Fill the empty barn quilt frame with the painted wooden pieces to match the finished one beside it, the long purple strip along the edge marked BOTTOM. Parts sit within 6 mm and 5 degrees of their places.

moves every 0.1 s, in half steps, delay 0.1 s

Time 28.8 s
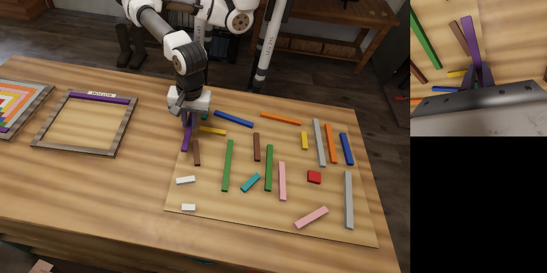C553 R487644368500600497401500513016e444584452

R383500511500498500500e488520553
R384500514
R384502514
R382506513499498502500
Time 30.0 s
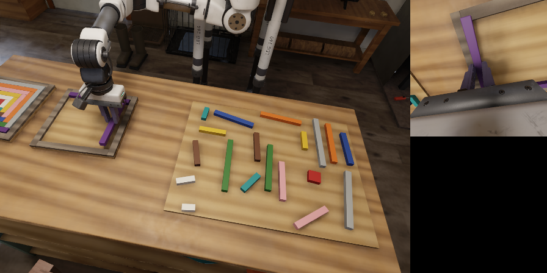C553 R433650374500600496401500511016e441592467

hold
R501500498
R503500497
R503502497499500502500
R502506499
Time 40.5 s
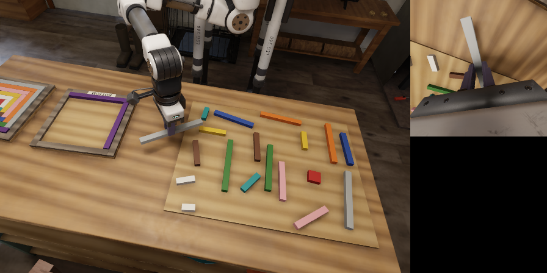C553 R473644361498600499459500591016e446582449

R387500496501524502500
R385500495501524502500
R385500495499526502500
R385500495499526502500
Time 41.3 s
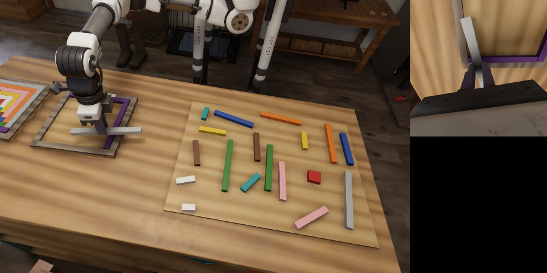C553 R425645359497600500495500600016e445586448

R398514495499522502500
R412520496499520502500
R439524496499512502500
R464526496
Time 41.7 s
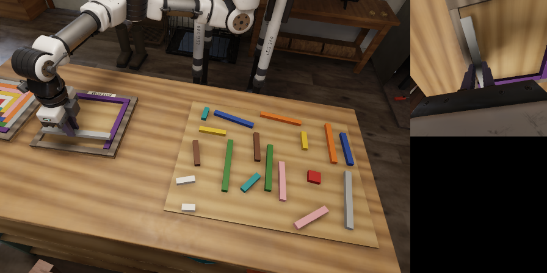C553 R405647359497600500510500599016e446591440

R487516496
R496504499
hold
hold
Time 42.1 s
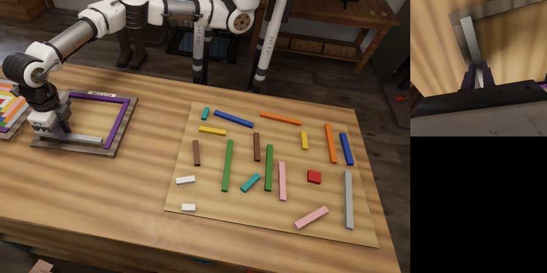C553 R402650358496600500511500599016e446592439

R501502496500502500500
R502504492501502502500
R502506492
R501506496
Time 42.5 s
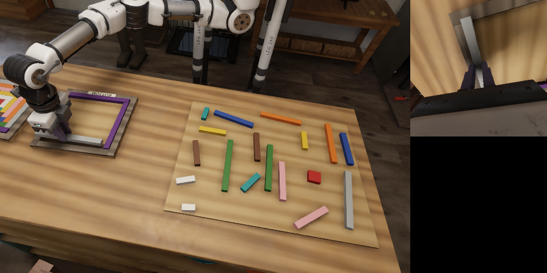C553 R402651357495600501512500599016e447592437

R502508499
R504512499
R506514500
R504514501
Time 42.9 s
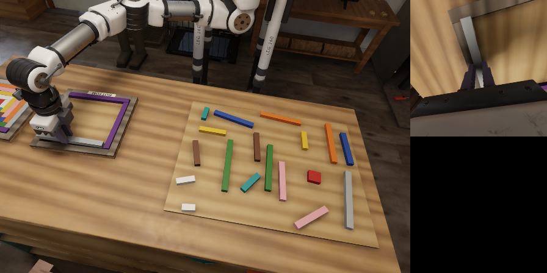C553 R403653357495600501511500599016e446593438

R502512501501500498500
R501510498499500496506
R499508498500500494500
R496506499499500496500
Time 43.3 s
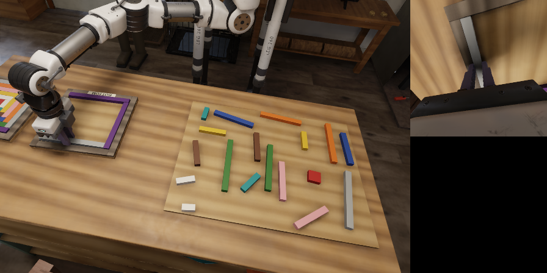C553 R403655357498600501511499599016e446595437

R498504499
R498502499501500498510
R500502500500500500504
hold
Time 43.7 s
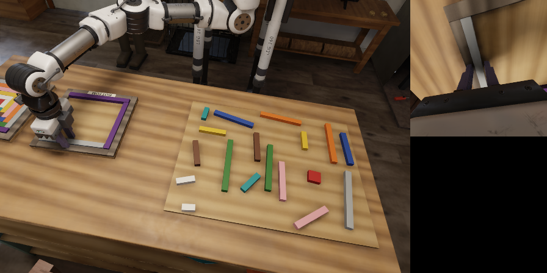C553 R402656357499600501511499599026e447595436

hold
hold
hold
hold
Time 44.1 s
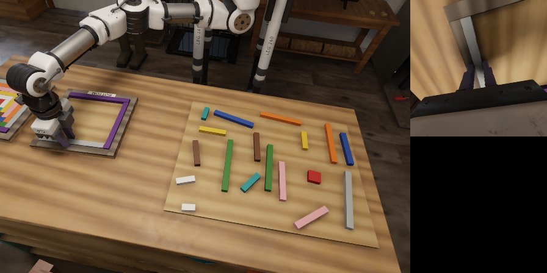C553 R402656357499600501511500599020e447595436

hold
R502484499
R511468497500498500510
R537456494500492500500
R563458488500486500500
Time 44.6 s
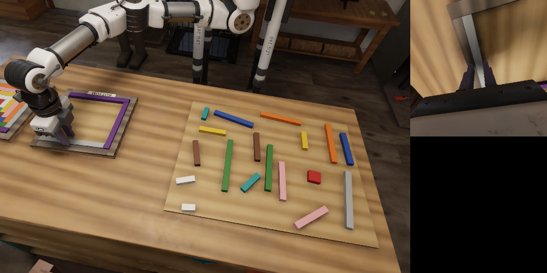C553 R406651356499600501509500600020e447592437

R588466483500480500500
R603476481500478500500e497484518
R610484478501478498500
R612490479501480498500
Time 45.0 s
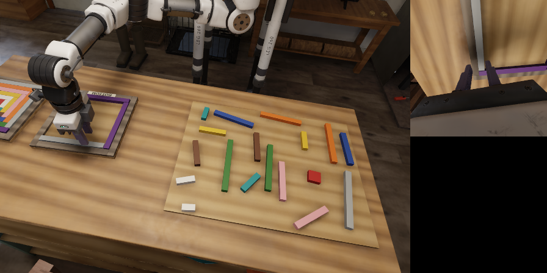C553 R426645352499600500494500600030e446588441

R612494479500480500500
R612498479500478500500
R612500479501478498500
R612500479501478498500
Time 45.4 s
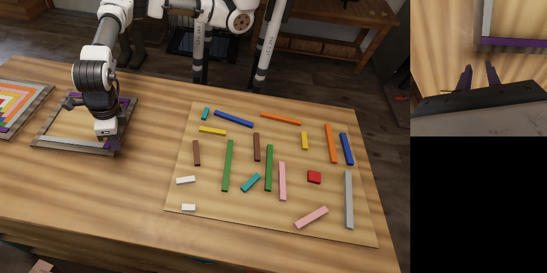C553 R449645348499600500479499598030e447585439

R612500479499480498500
R612500479498480499500
R609500480500478500500
R612500479500478500500
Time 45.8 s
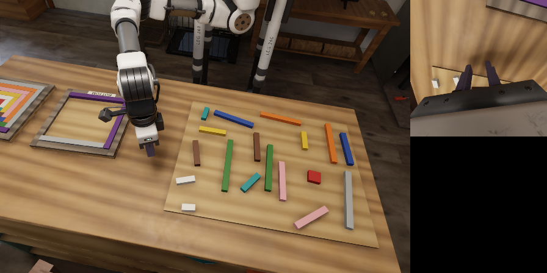C553 R472645344499600500465500594030e450584432

R612500479501478498500
R612500479501480498500
R610500478500480500500
R612502479500478500500
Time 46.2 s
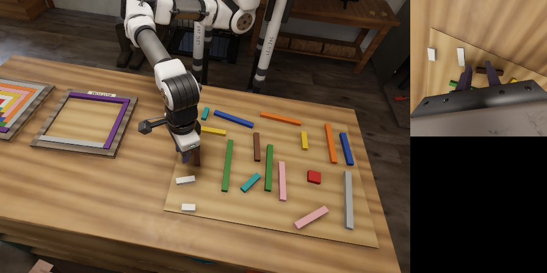C553 R496645339499600500451500587030e456583421

R612502479501478498500e540508438
R612502479501478498500e541510441
R610500478500480500500e548506441
R610500478500480500500
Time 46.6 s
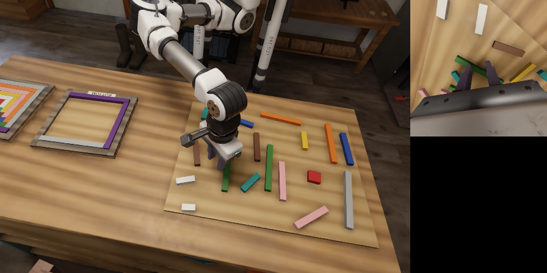C553 R519645335499600500438500578030e465584408

R612500479500478500500
R611500481500478500500
R611500481498478499500
R610500478499480498500
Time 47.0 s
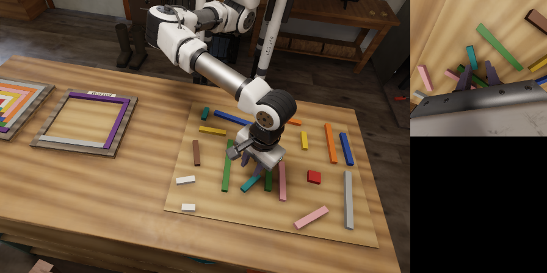C553 R542645331499600500426499568030e479585396

R610502478501480498500
R610502478500480500500
R611502481500478500500
R612502479500478500500
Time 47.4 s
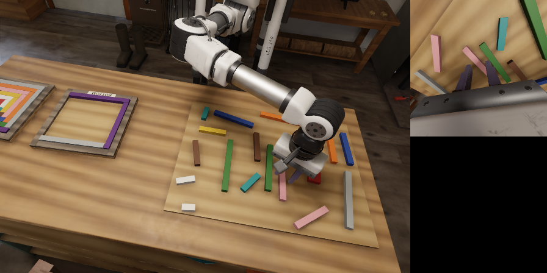C553 R566645327499600500417499556030e497586386

R612504479499478498500
R612506479499478498500
R609508480500480500500
R609512480500480500500
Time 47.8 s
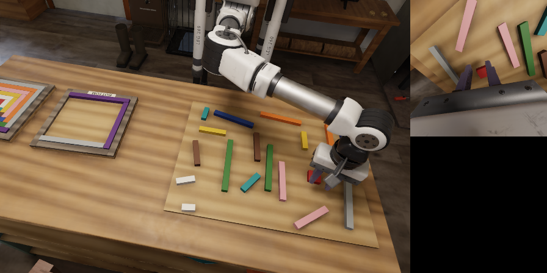C553 R589646322500600500409500542030e518589379

R600520482498480499500
R583526484498484499500
R555528488500490500500
R531526494
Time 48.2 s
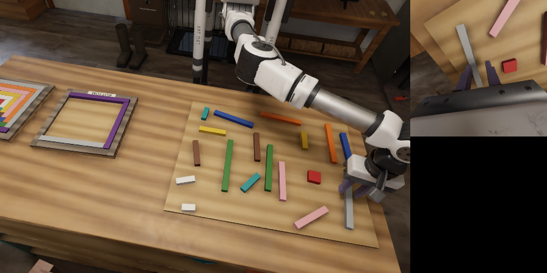C553 R606651319500600501405499532030e537593378

R511516497
hold
R500500500
hold
R500502500
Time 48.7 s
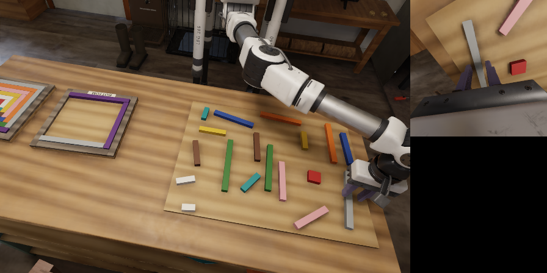C553 R608653319500600500405500531030e539594378

R502508501
R502514499
R504516499
R502516499
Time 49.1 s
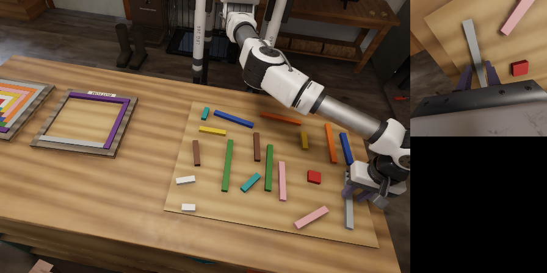C553 R608655319500600500405500531030e539596378

R500514500
R500510500
R500506500
hold
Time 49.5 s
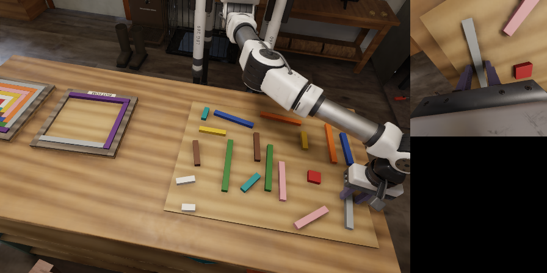C553 R609658319500600500405500531030e540597378

hold
R498498499500500500478
hold
R500500500
hold
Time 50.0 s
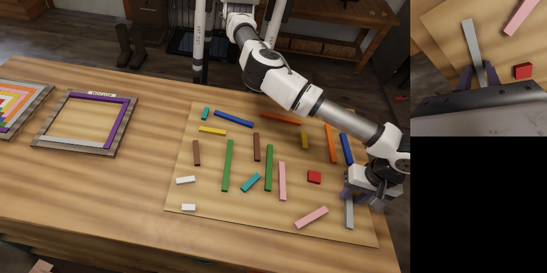C553 R608657319500600500405500531029e539597378

hold
hold
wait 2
R500484500
R496466501
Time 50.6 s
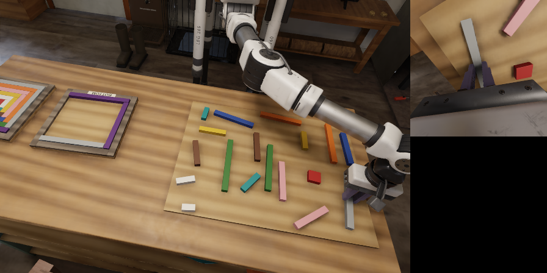C553 R608657319500600500405500531016e540596378

R471452509
R443450518
R416458525501498498500
R401472529
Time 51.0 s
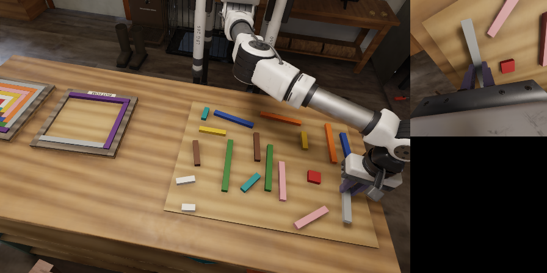C553 R598647322500600500405500531016e527590378

R392484530500496500500
R391490532e387492525
R389494534502496501500
R390496532
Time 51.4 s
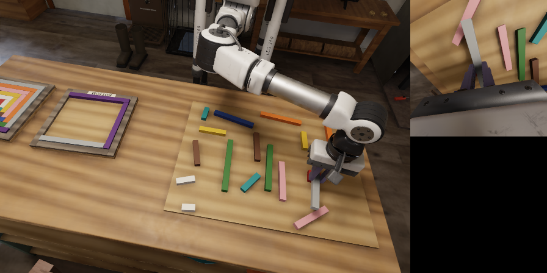C553 R576645328500600500404500529016e503587383

R390498532502496501500
R391500532
R391500532
R391500532502498501500
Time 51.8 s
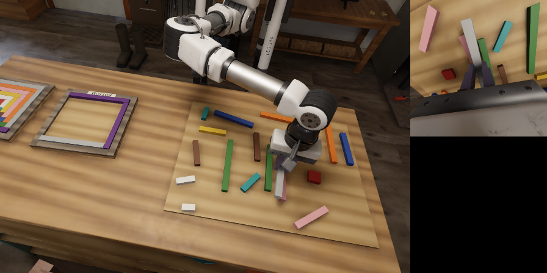C553 R553645335500600501404500527016e483586393

R391498532502496501500
R391498532500496500500
R391500532500496500500
R391500532
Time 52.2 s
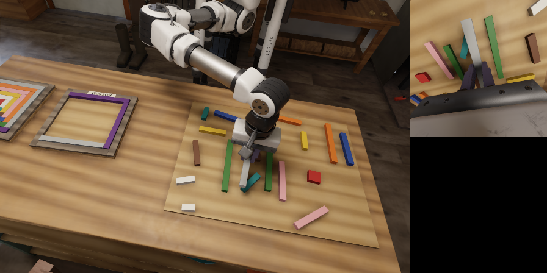C553 R530645342500600501403500524016e466586407

R391500532502498501500
R391500532502498501500
R390500532500496500500
R391500532500496500500e455512573
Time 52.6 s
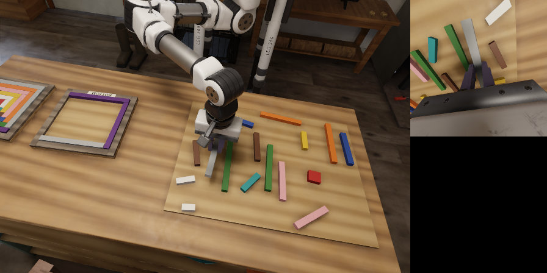C553 R507645348500600501403500522016e455586422

R391500532
R392500530502498501500
R390500530502496501500
R391500532
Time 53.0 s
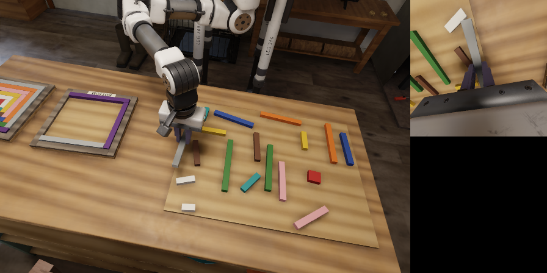C553 R484645355501600502402500520016e447588437

R391500534500498500500
R391498532500498500500
R391498532500496500500
R392500530
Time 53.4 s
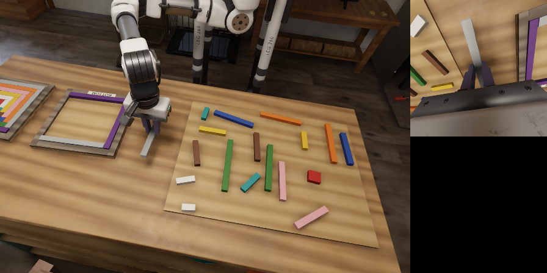C553 R462644362501600502402501518016e444589450

R391502532502498501500
R391500532502498501500
R391500532500496500500
R391500532
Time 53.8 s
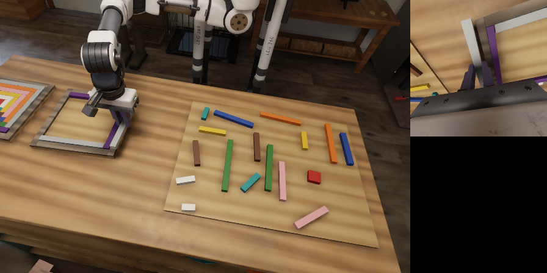C553 R439644368501600503401501516016e442591458

R392500530500496500500
R392500530
R392502530501498502500
R391504532501498502500
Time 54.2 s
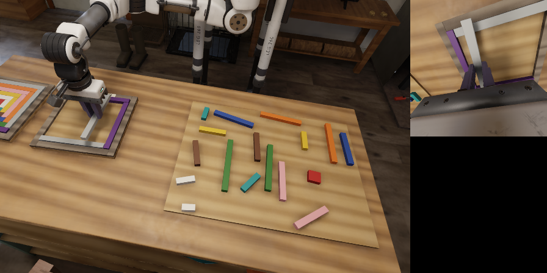C553 R416645375501600503401501514016e442592460

R391508532500496500500
R394510531500496500500
R403516527
R416520525
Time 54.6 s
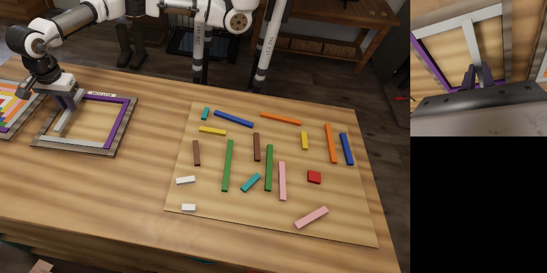C553 R394646381501600504401501512016e442594456

R442524515499498502500
R467524507
R487516503
R496506501
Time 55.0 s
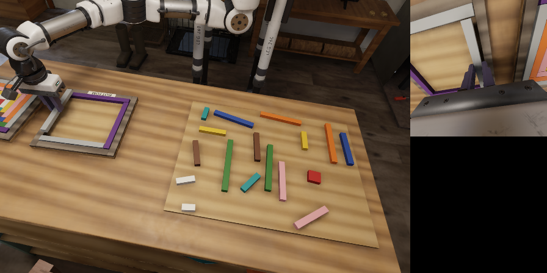C553 R385651384501600504401500511016e442597452

hold
hold
R499502498502500501500
R497506497504500501500
R497508495
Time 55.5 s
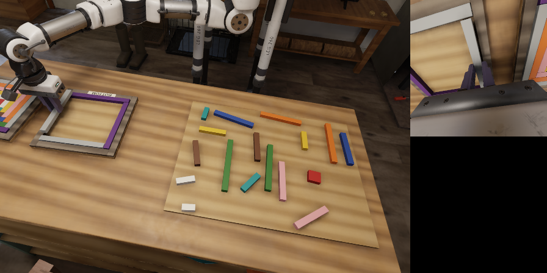C553 R385651384500600505401499511016e442597451

R499510496
R499510496
R499510498
R499510498498500501500
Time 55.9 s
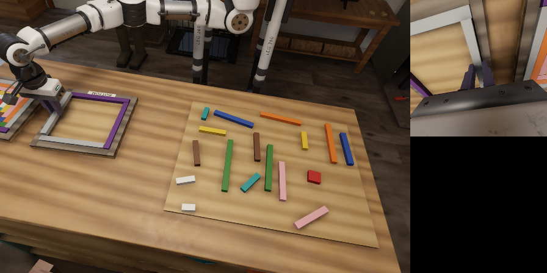C553 R385653383500600506401499511016e443598450

R500510500496500501506
R500510500494500500500
R499508502494500500500
hold
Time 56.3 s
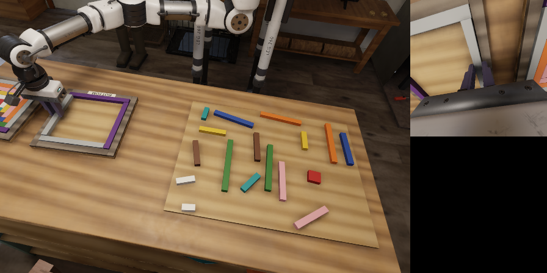C553 R385655383499600502401499511016e442599453

R499502502498500499510
R500502500500500500504
hold
hold
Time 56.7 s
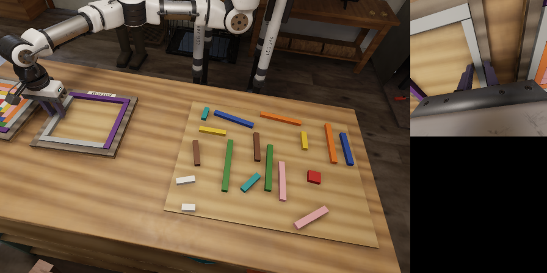C553 R384656383499600501401499511026e442599453

hold
hold
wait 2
R502484499
R511466497500500500510
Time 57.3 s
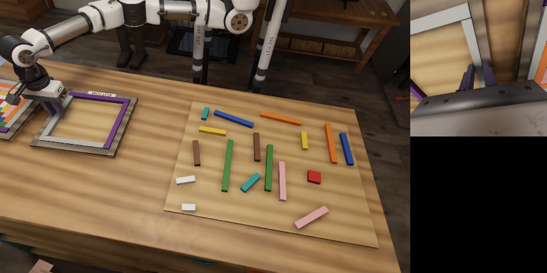C553 R385656383499600501401499511020e442599453

R538454490
R567456481500502500500
R595466472
R606478469e499490527
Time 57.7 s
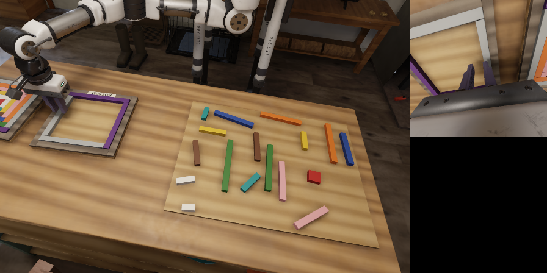C553 R394647380499600501401499512029e442593458

R612488469
R612492469
R615496467501502498500
R615498467
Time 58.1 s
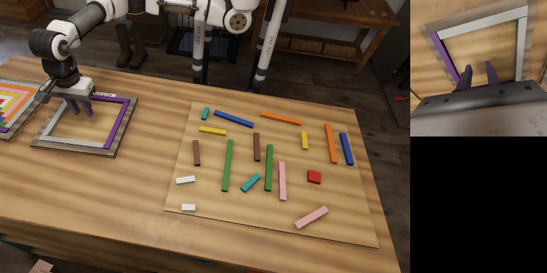C553 R418645374499600501401499512030e442592461

R613500467
R613500467
R615500467498502499500
R615500467
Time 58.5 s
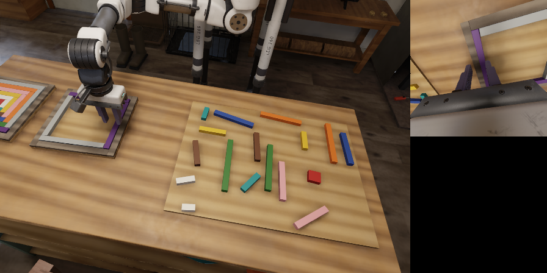C553 R442645367499600501401499513030e442590457

R613500467
R613500467
R612502469e511502445
R612500469501502498500
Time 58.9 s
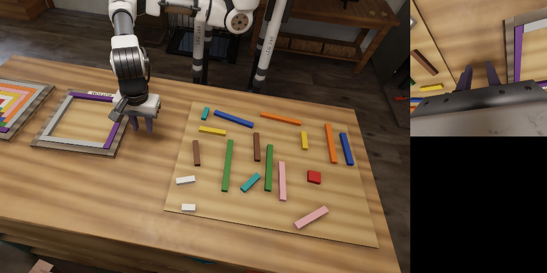C553 R465645360499600500401499514030e444589447

R613500467
R613500467
R613504467
R613504467
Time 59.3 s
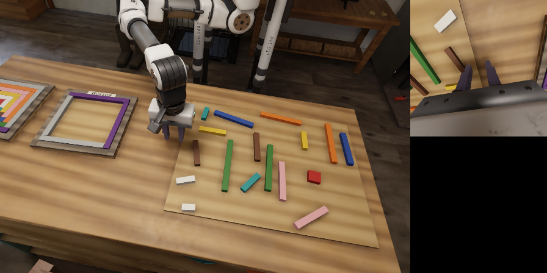C553 R489645354500600500401500515030e449588433

R612508469500502500500
R610512468
R602518470
R588524474
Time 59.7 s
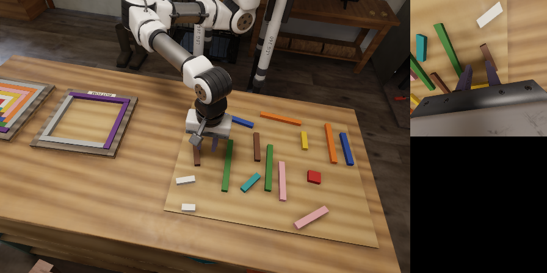C553 R512647347500600500401500516030e458588417

R561528484
R534526491
R512518495
hold
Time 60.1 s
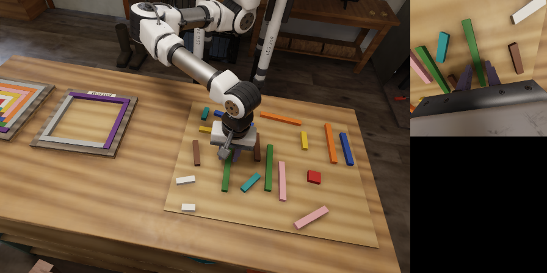C553 R523652344500600500401500516030e462590411

R500500500
hold
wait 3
R498500501
hold
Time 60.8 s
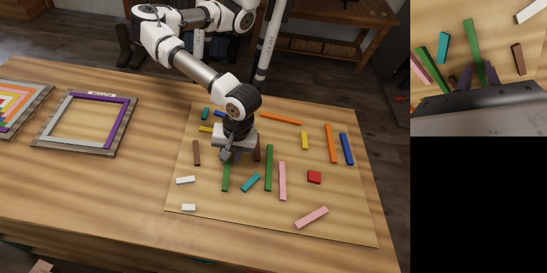C553 R524653344500600500401500516030e462590411

hold
hold
R502508499
R504514499
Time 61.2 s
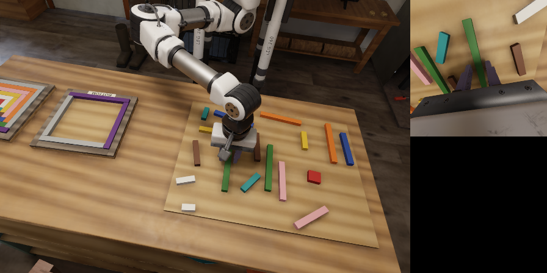C553 R523653344500600500401500516030e462590411

R504518499
R502518501e496518501
R500516500e499518498
R500512500e498512499
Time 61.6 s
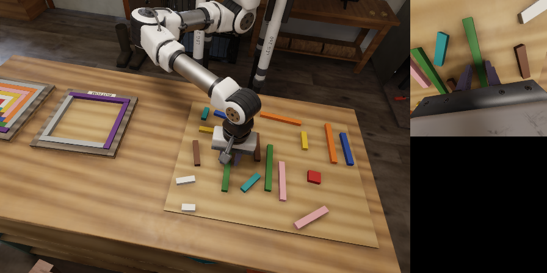C553 R524657344500600500401500515030e462593410

hold
hold
R500500500500500500478
hold
hold
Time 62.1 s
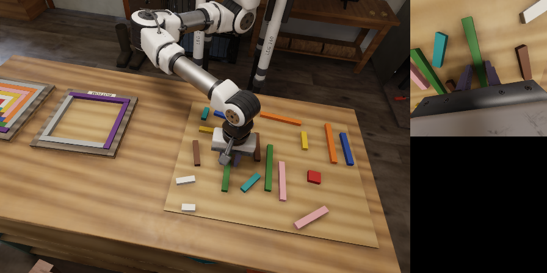C553 R524658344500600500401500515030e462593410

hold
hold
hold
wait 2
R500484500
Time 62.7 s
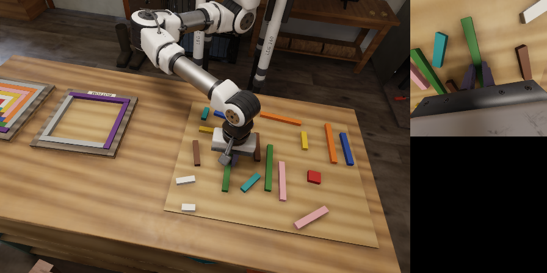C553 R524658344500600500401500515016e462593410

R495468503500502500500
R476456512500510500500
R454452523498518499500
R430460535498528499500
